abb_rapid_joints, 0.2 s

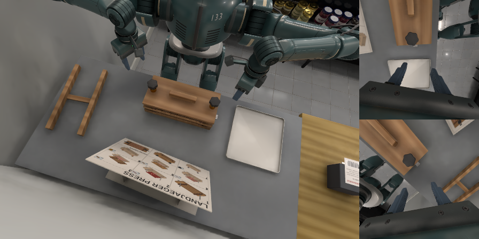R joints 129 59 -99 130 -59 96 17, 304 -209 241, 0 1 -100, 81 -58 0, 60. L joints 128 55 -102 123 -62 95 -43, 337 204 241, 0 1 -100, -93 36 0, 60. Torso joints 374. Base. Camera 729 18 835, -36 -2 -93, -20 98 6
T_ROB_R: MoveAbsJ [128.6,59.3,-99.0,130.0,-59.5,95.7,16.5], vmax, fine, tool0;
T_ROB_R: g_MoveTo 60.1;
T_ROB_L: MoveAbsJ [127.5,54.8,-101.5,123.3,-61.7,95.0,-43.4], vmax, fine, tool0;
T_ROB_L: g_MoveTo 60.2;
Set_torso [374.4];
Set_base [0.0,0.0,0.0];

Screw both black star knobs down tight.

Stop;
